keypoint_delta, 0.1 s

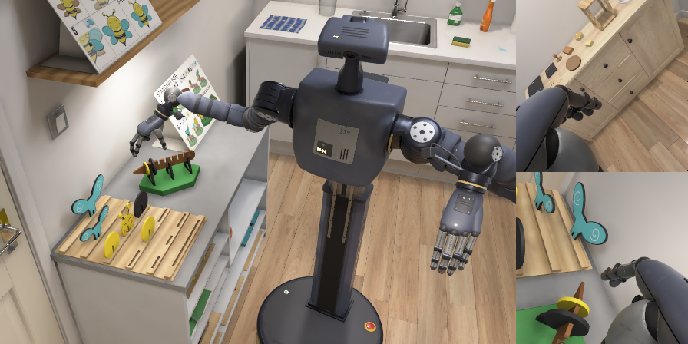R -393 1062 1554, -5 100 -7, -87 -8 -48, 96, tips 15 -12 123, 24 106 124, 6 106 126, -10 40 66, -21 39 59. L 411 766 761, 0 100 0, 46 0 89, 96, tips 15 12 123, 21 -106 124, 4 -106 125, -13 -107 122, -28 -104 102. Base. Camera 1223, 1 60 80, 100 -2 0

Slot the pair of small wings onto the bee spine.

R494501489491498493512502510t500512501i500485501m500488499r500500500l499500499 L500500500 B500500500
